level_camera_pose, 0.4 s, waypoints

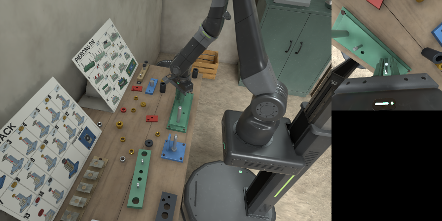R 111 730 826, 0 100 0, -59 0 81, 17. Base. Camera 775, 4 70 71, 100 -6 0
R528683456500600500441500581017 B500500500

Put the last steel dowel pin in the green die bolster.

R525673459500600500441500581017
